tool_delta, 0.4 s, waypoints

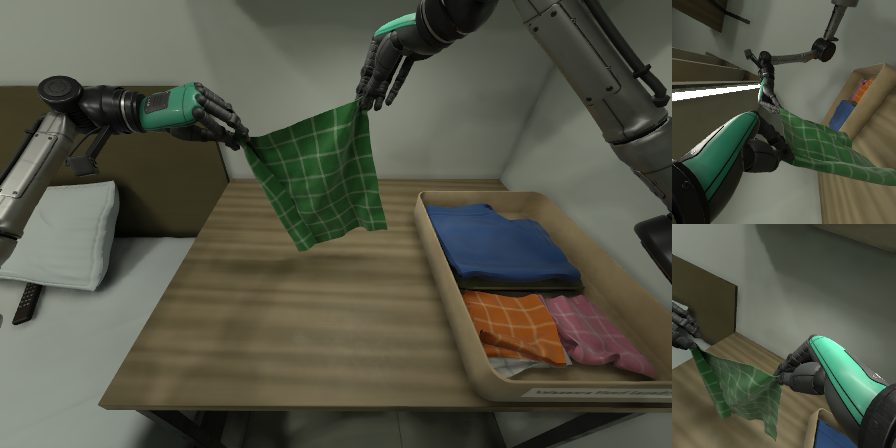R 46 123 453, -39 91 12, -16 -19 97, 0, tips 12 46 125, 22 49 125, 2 50 127, -12 47 122, -27 49 109. L -174 189 442, 65 65 40, -76 61 24, 0, tips 8 -53 120, 20 -39 121, 11 -59 129, -13 -47 122, -27 -49 109. Base. Head 0 32. Camera 1283, 0 65 76, 100 0 0

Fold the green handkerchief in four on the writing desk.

R511493478505494502500t508539479i497477489m504486492r500500500l500500500 L523493527492515486500t510475485i499508495m495520490r500500500l500499500 B500500500
